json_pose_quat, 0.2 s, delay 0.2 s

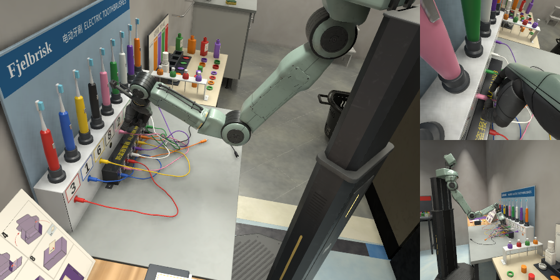R 584 351 120, 12 43 -90, 54 -79 -30, 11, tips 22 35 129, 23 78 131, 8 52 89, -13 49 80. Base. Camera -314 815 844, 55 -58 -60, -66 -75 11
{"arm": {"position": [0.584, 0.351, 0.120], "rotation": [0.194, -0.938, -0.261, -0.116], "gripper": 0.011, "thumb": [0.022, 0.035, 0.129], "index": [0.023, 0.078, 0.131], "middle": [0.008, 0.052, 0.089], "ring": [-0.013, 0.049, 0.080]}, "base": [0.000, 0.000, 0.000]}

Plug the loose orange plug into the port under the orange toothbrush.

{"arm": {"position": [0.584, 0.351, 0.119], "gripper": 0.012, "thumb": [0.022, 0.034, 0.129], "ring": [-0.013, 0.049, 0.079]}}
